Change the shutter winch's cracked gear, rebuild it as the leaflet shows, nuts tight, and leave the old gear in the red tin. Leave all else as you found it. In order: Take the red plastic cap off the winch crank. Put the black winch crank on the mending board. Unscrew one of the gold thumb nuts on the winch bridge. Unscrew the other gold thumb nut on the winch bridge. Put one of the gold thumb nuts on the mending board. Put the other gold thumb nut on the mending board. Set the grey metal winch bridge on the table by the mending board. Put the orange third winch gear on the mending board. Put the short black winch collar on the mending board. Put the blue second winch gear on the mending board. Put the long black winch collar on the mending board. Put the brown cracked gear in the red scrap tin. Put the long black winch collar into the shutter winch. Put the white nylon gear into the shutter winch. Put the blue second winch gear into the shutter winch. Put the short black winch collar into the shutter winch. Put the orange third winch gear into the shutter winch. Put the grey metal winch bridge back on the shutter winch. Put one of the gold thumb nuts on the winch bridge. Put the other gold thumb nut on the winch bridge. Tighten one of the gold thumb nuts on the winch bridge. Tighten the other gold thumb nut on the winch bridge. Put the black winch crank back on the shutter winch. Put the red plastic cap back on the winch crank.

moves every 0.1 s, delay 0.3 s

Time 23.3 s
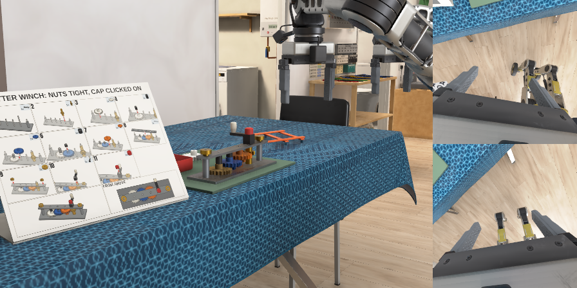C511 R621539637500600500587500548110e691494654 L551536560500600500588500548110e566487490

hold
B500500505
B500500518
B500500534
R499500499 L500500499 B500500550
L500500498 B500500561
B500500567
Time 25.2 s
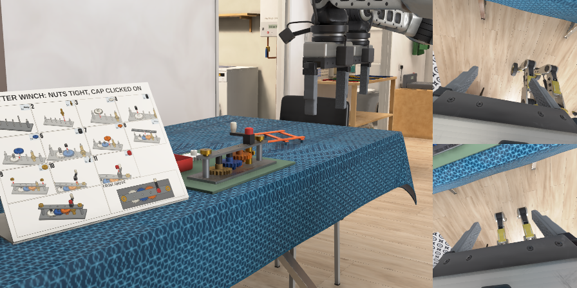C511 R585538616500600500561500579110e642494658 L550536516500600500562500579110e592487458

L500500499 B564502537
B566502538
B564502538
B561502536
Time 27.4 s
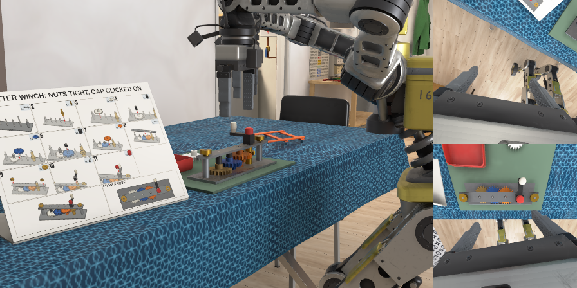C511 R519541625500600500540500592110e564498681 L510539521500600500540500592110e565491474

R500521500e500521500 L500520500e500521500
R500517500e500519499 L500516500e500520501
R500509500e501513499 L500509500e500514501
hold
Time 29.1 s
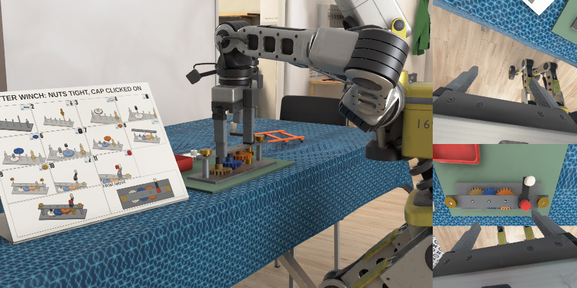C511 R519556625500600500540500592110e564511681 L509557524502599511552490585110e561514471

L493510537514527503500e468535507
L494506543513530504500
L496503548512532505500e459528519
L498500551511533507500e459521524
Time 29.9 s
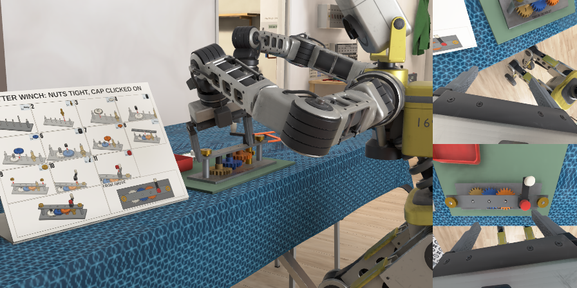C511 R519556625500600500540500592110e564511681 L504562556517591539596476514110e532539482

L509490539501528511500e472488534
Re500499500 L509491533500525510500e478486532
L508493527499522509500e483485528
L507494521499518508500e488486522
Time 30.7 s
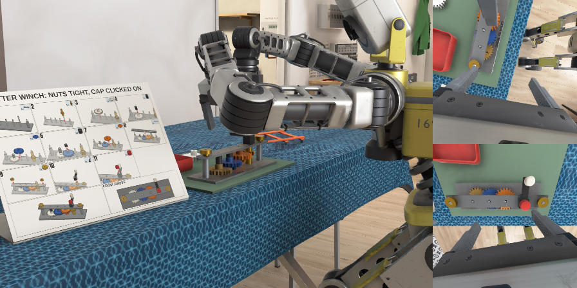C511 R519556625500600500540500592110e564511681 L510556587519594527579501439110e512531508

hold
L500500500500500500500
hold
R501499503500501500460 L499500504500500500460
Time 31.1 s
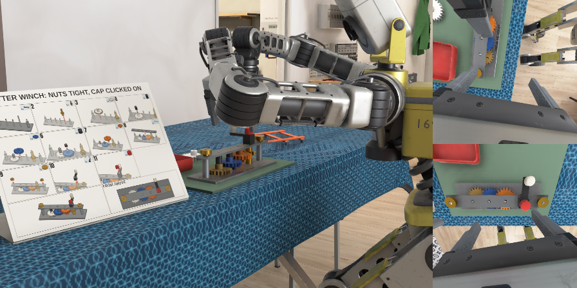C511 R519556625500600500540500592110e564511681 L511555589518595525576503435110e511530509

R503497510500505500460 L496498512500500500460
R505497519500508500460 L492498524500500500460
R507501528500511500468 L488502537500500500460
R507505529500512500500 L486510543500500500460
R505509520500510500500 L487519540500500500483
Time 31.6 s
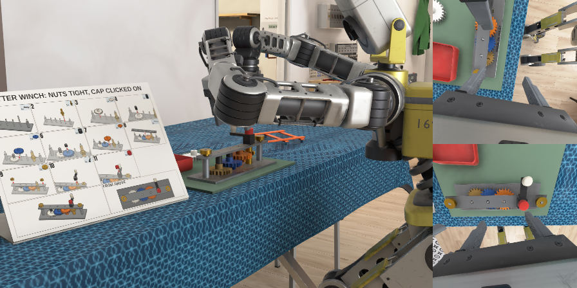C511 R520555628500600500544500590058e566511684 L509554592518595525576502435067e509529515

R503509510500507500500 L490523530
R501505504500504499500 L494522517e498506510
L497516507501500501500
hold
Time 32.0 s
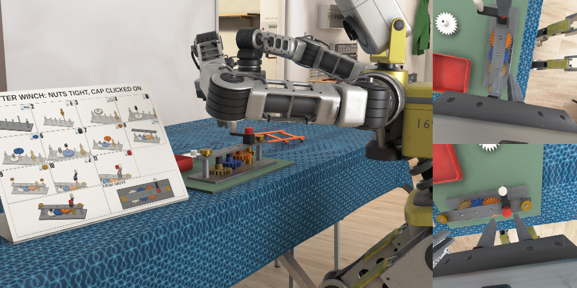C511 R522557638500600500557500582038e571513691 L504560609519595524575502434012e505531529

hold
L500500500
hold
R500503499 L501503501
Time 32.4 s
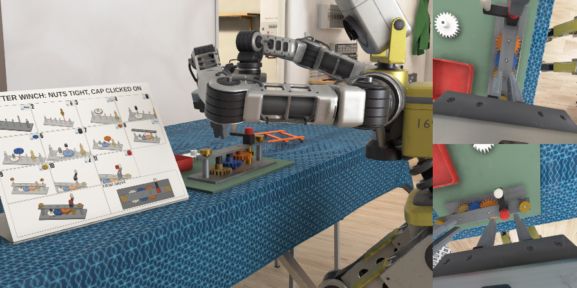C511 R522558639500600500559500581038e571513691 L503565612518595525575503434012e505532530

R500511499500500501500 L503511503
R499518499 L504517504
R499518499 L504517504
R500515499 L503514504
R500511500 L502510502
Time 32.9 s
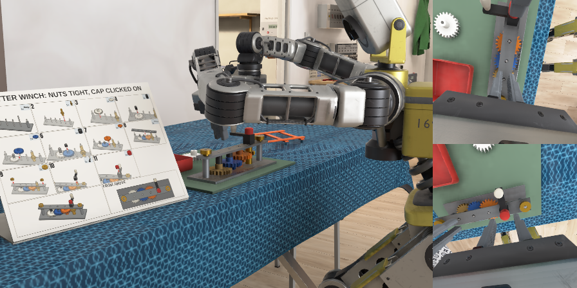C511 R522561638500600500559500581038e571515692 L504568613518595525576503435012e505534530

R500506501 L500508500
R500502500 L499507500
L500506500499500500500
hold
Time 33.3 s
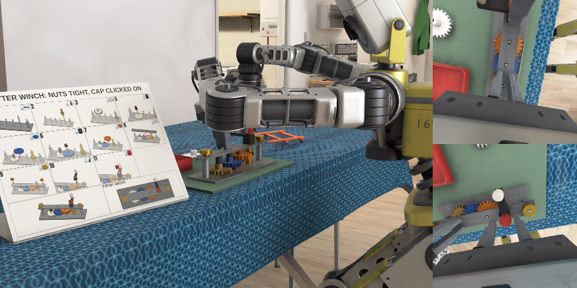C511 R522567638500600500559500581038e570517692 L505574614518595525575503434012e505536530

R499500500500500500462
hold
hold
L500506500
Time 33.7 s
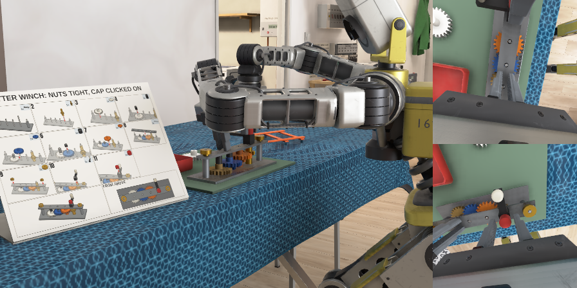C511 R522567638500600500559500581038e570517692 L505574614518595525576503434012e505536531

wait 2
R499498500
R499496500
R499494499
R499491499
R499488499
R499485500
R499495500
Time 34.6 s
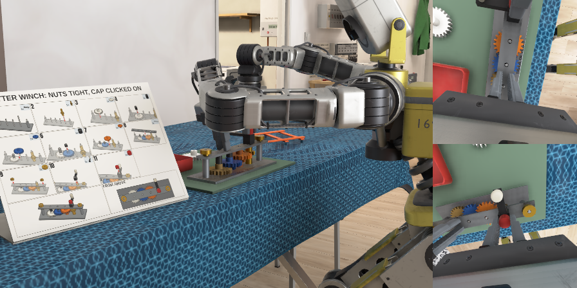C511 R522567638500600500559500581023e570517692 L504574614518595525576503434012e505536531

hold
hold
hold
hold
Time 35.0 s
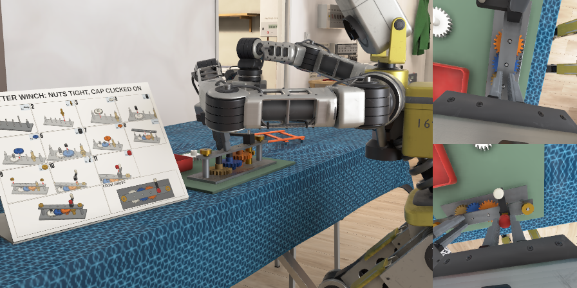C511 R522563638499600500559501581023e570515692 L504574614518595525576503435012e505536531

R500501500
hold
R500501500
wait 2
R500499510 L500503500
R500499521 L500498500
R500503533 L500491500
R501509541e520504519 L500483500501503501500
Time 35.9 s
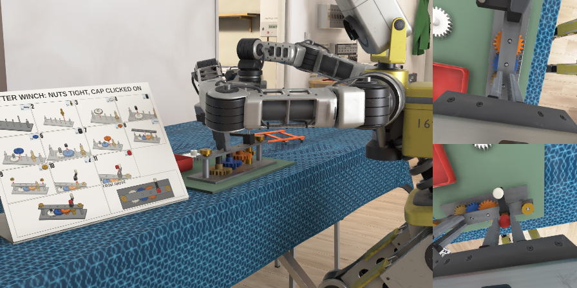C511 R522563639499600500559500581023e571516692 L504574614518595525576503434012e505536531

R501517543501500500500e521509520 L498483497501514505500
R500524539e519513518 L495486494501528509529
R500533532 L492489490501540512500
R501538525 L490492487502547514500e500494500
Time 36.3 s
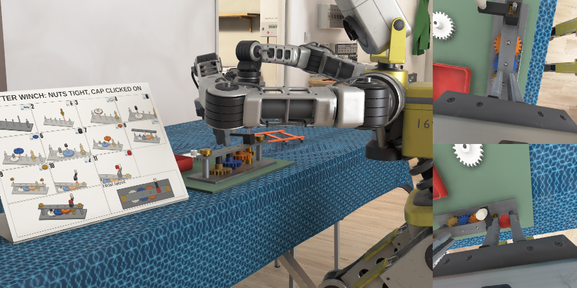C511 R522567655499600500559500581023e579518700 L504569613517596524570505428012e505534531

R501539515 L488494484501550514500e501493496
R500535507500500501500 L488497483500551513500
R500527503 L488499484499552511500
R500516501 L487498484498552510500
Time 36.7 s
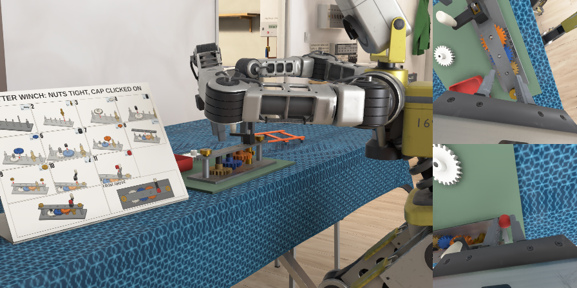C511 R523582666500600500559500581023e583526705 L500565608511598516510515402041e505531531

R500510500 L488501484497552509500e500498498
R499506500 L490502486496551508500e501496495
R499503499 L493503489496546506500e501492497
L494503493496538505500e501491499
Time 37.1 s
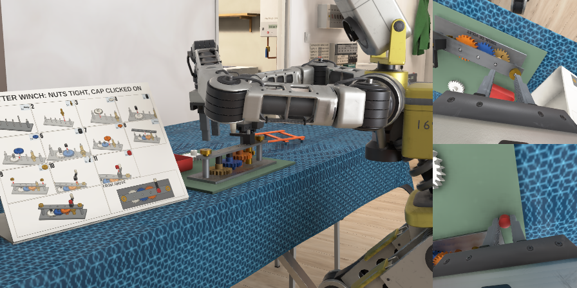C511 R523590667499600500559500581023e584530706 L495564601505600507438508422041e505531530

L497502497498522503500e501493498
L499501499499508501500
hold
L500500501
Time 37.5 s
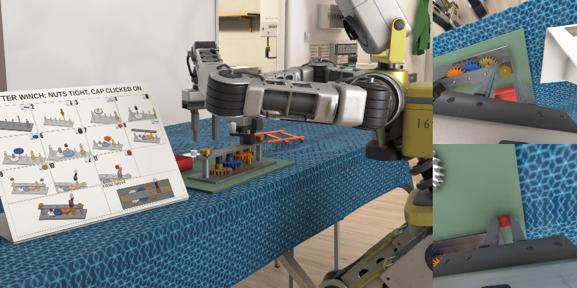C511 R522591667499600500559500581023e583530706 L493565598499600500406500465041e505528529

hold
hold
R500500500
hold
hold
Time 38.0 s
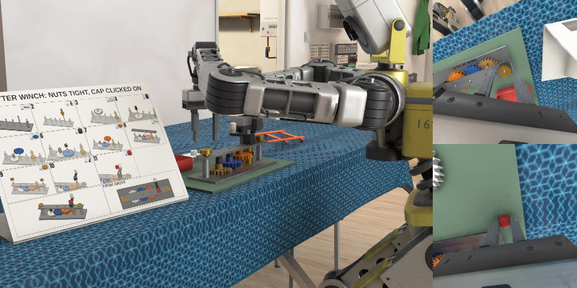C511 R522591667499600500559500581023e583530706 L493565598500600500406500466041e505528529

hold
R500500500500500500515
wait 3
R500498500
R501494499
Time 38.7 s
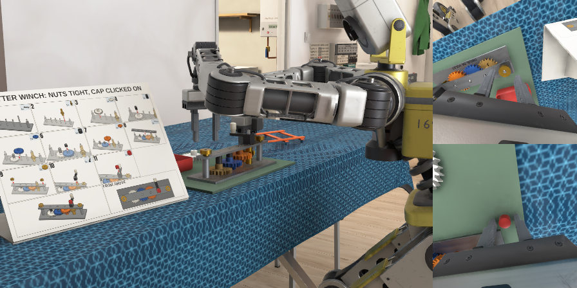C511 R522591667499600500559500581038e583530706 L493565598500600500406500466041e505528529

R501485499
R500473499502500502500
R499463497503500504500
R499455492504500506500
R499452487505500506500
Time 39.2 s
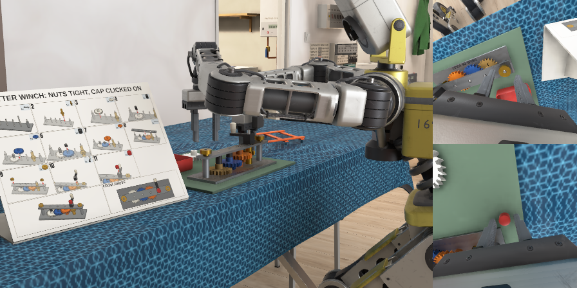C511 R523586667499600501559500581038e584527706 L493565598500600500406500466041e505528529

R499453479505500506500
R499459471504500506500
R499469463504501506500e485475480
R499481458505501506500
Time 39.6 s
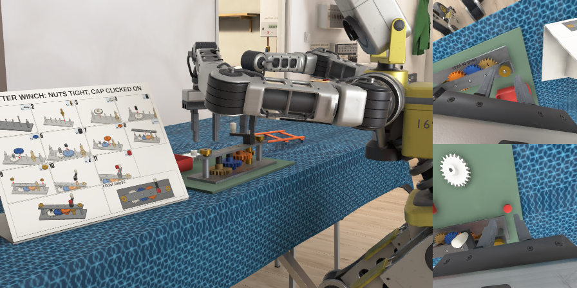C511 R522567663490599507559500581038e583518703 L493565598500600500406500466041e505528529

R500497458505500505500
R500509465504500505500
R499515480503500505500
R499514491502500504500
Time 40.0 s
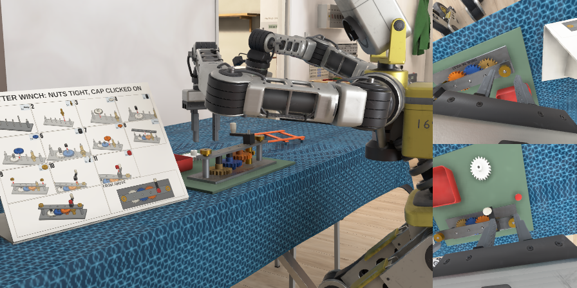C511 R522556646481597514560500580038e576509694 L493565598500600500406500466041e505528529

R500508498
hold
R500500501500500500500
R500500500
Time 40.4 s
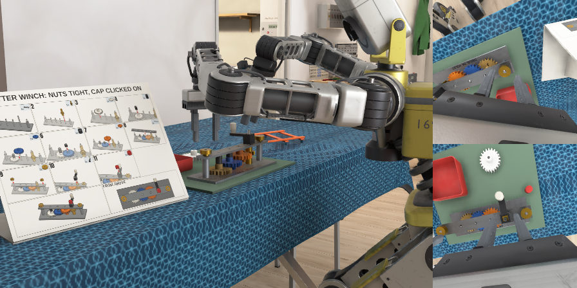C511 R522561639475595518560500580038e572510691 L493565598500600500406500466041e505528529

R500504500
R500515500501499500500
R500523501
R500523500
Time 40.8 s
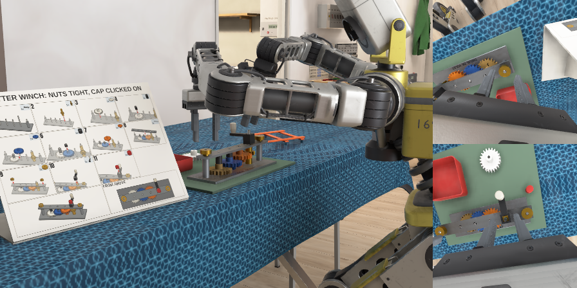C511 R522562639475595518560500580038e572510691 L493565598500600500406500466041e505528529

R499518500500500501500
R500513500
R500508500
hold
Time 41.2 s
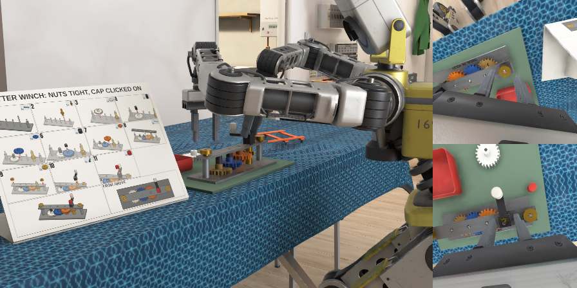C511 R522571639474595519559500581038e571514691 L493565598500600500406500466041e505528529

hold
R500500500500500500462
hold
hold
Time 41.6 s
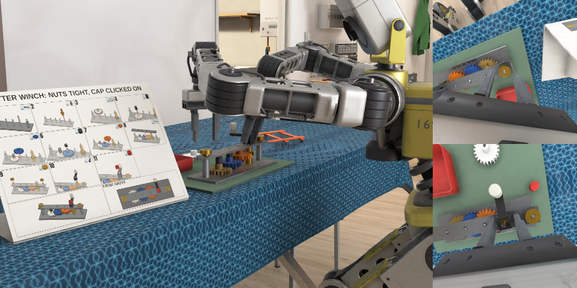C511 R522573639474595519559500581038e570515691 L493565598500600500406500466041e505528529

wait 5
R500499500
hold
hold
hold
R500496501
R500491501
R500484500
R500479499
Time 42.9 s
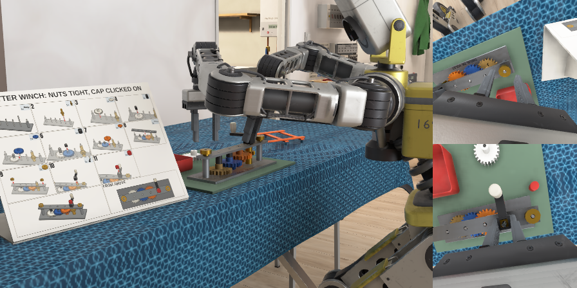C511 R522572639474595519559500581023e571515691 L493565598500600500406500466041e505528529

R500474500
R497473500499500499500
R480483503498500497500e496493492
R463498504496500494500
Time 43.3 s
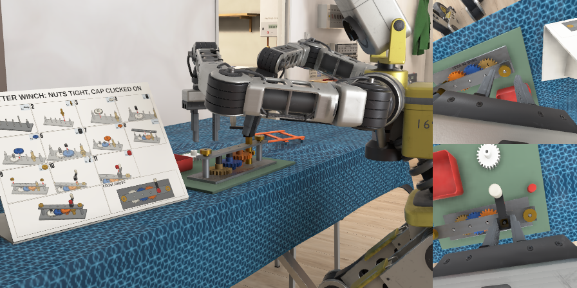C511 R522565639474595519559500581023e572511691 L493565598500600500406500466041e505528529

R456515505494500492500
R460527504493500491500
R469538503493500491500
R478544501493500491500
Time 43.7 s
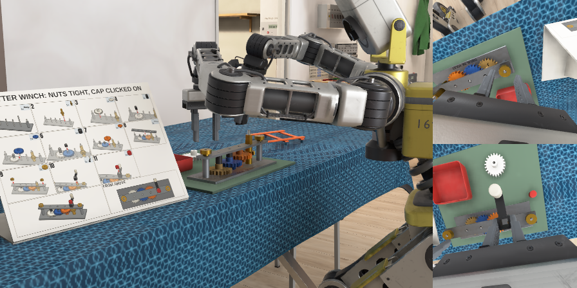C511 R511560640481597515559500581023e567512686 L493565598500600500406500466041e505528529

R487545500494499492500
R494540500495499494500
R499529500497500497500
R500518500
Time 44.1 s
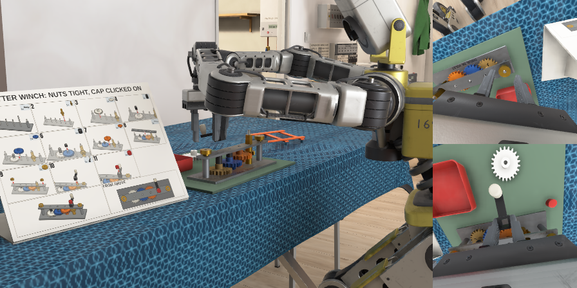C511 R499576641495600504559500581023e560524681 L493565598500600500406499466041e505528529

R500510500
R500506500500500500500
R500503500
hold
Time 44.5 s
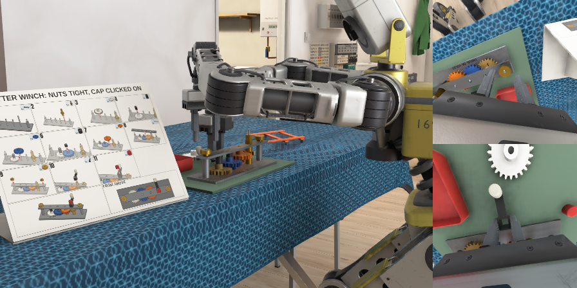C511 R499587641499600501559500581023e559529681 L493565598500600500406500466041e505528529

hold
R500500499500500500515
hold
R500500500
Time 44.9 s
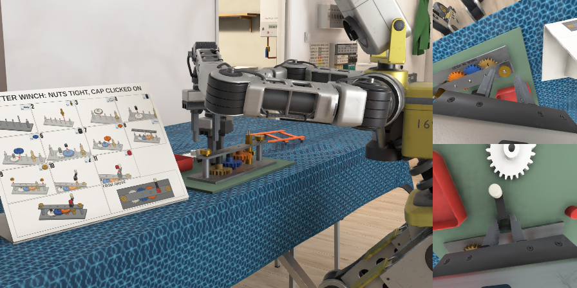C511 R498588641499600501559500581023e559530681 L493565598500600500406500466041e505528529

hold
R500499500
R500495500
R500488500
R500480500
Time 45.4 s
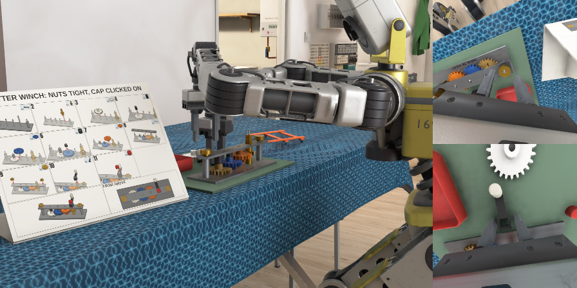C511 R498588641499600501559500581038e559530681 L493565598500600500406500466041e505528529

R500475500500503500500
R501476500500517500500
R503480501499533500503
R506483502499547500500
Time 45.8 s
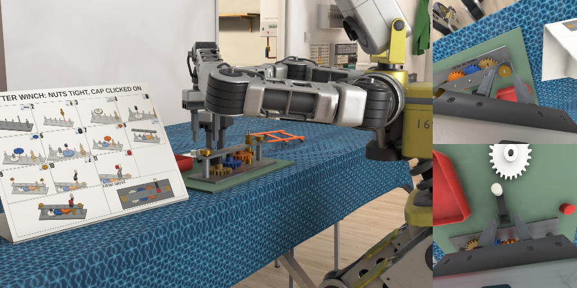C511 R498581641499600501560500580038e559526680 L493565598500600500406500466041e505528529

R509484502500555500500e507485505
R511486503500559500500e509484507
R513488504499560500500
R515490504499560500500
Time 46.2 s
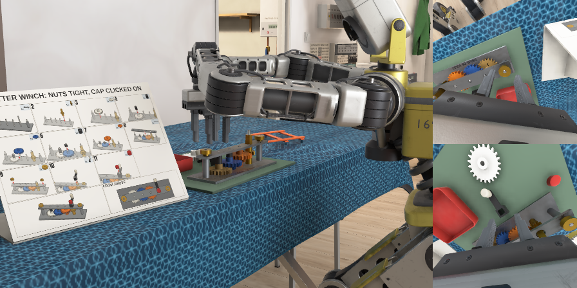C511 R501573641499600500596501529041e561521682 L493565598500600500406500466041e505528529

R515491504500560500500
R516492504500560500500
R517493505500560500500
R517494505499560500500e514487510
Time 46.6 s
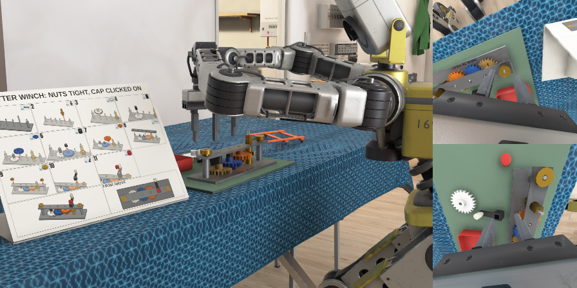C511 R507568643499600501583501445041e565516686 L493565598500600500406500466041e505528529

R517496505499559500500e514486509
R517496504500559500500
R518497505500560500500
R518498505500560500500
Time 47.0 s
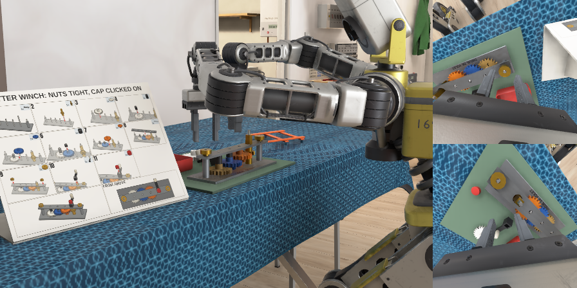C511 R514566645499600500511500401041e571510690 L493565598500600500406500466041e505528529

R518498505499560500500
R517498505499560499500e515486505
R517499505500559499500e515485503
R517500504500559500500e515486502
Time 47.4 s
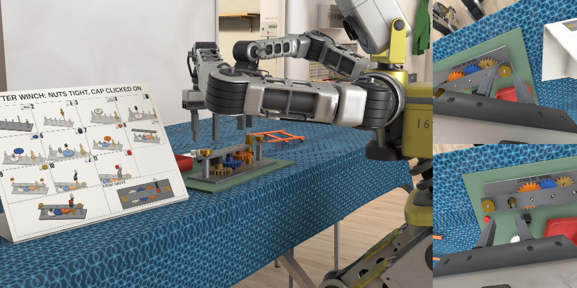C511 R522565647499600501431500428041e577506693 L493565598500600500406500466041e505528529

R515501504500559500500e514488502
R511502503500553500500e510489500
R507503502500543500500e506492499
R503501501500525500500e503495499
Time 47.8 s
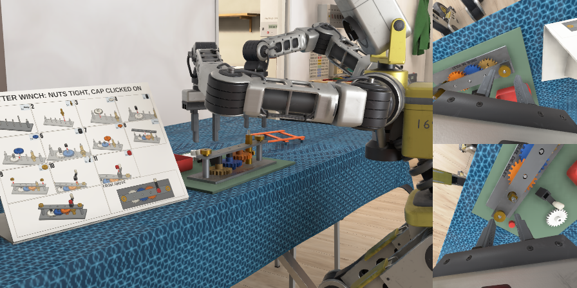C511 R529565649500600500400500506041e584500695 L493565598500600500406500466041e505528529

R501500500
hold
hold
R500508500499500500500 L500508500
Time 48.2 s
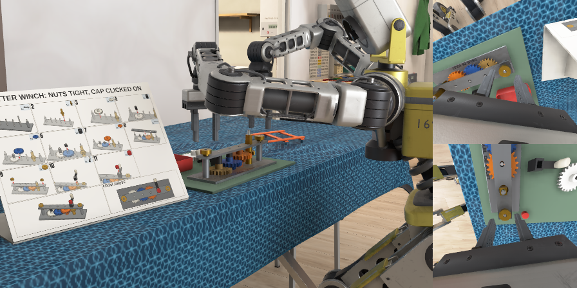C511 R531565650500600500411500546041e586497694 L493565598500600500406500466041e505528529

R500516500 L500516501
R500519500 L500519501501500499500
R500515500 L500515501
R500510500 L500511500500500500500
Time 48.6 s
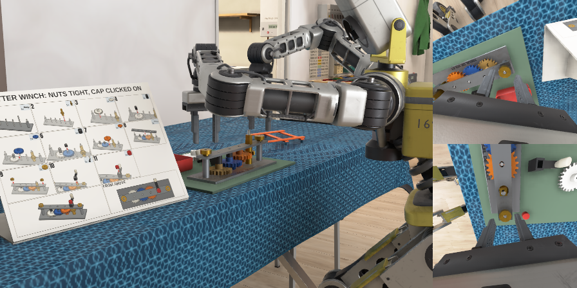C511 R531569650500600499411500546041e585499695 L493569598500600500406500466041e505529529

R500507500 L500507500
R500504500 L500503500
L500501500
hold
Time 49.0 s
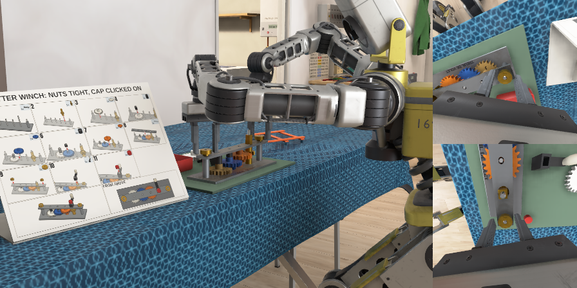C511 R531574650500600499411500546041e584500695 L493574598500600500406500466041e505532529

hold
R500500500500500500460 L500500500500500500460
hold
hold
hold
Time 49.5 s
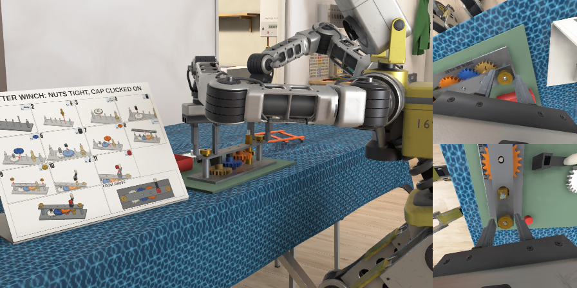C511 R531574650500600499411500546039e584501695 L492574598500600500406500466028e505532529

R500500500500488499500 L500500500500488500500
R500500500500465499500 L500500500500466500500
R500500500500449500500 L500500500500449500500e500498500
R500500500500444500500 L500500500500444500500
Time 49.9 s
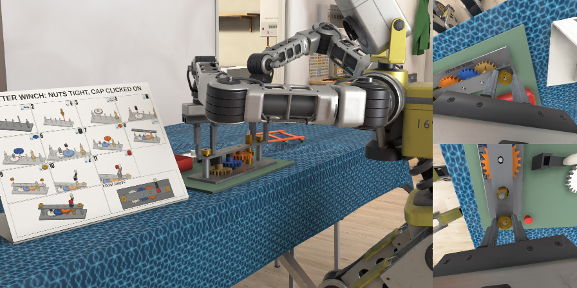C511 R531574650500600500408500540028e583501696 L492574598500600500408500460028e505532529

R500500500500443500500 L501500500500443500500
R500500500500443500500 L501500500500443500500e500498501
R500500500500443500500 L501500501500443500500
R500500500500443500500e500508503 L501500501500443500500e500496500
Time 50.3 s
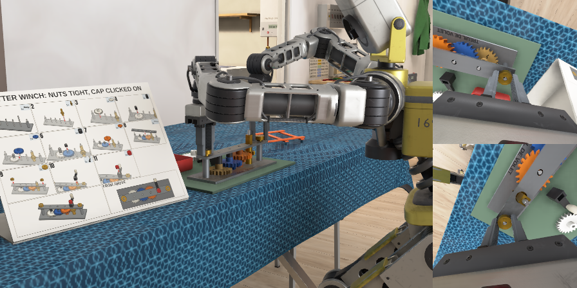C511 R531574650501600500407501463027e582506698 L492574598500600500463500407027e505532528

R500500500500443500500 L501500501500443500500
R500500500500443500500 L501500501500443500500
R500500500500443500500 L501500502500443500500
R500500500500443500500e499506502 L501500502500443500500e500496501
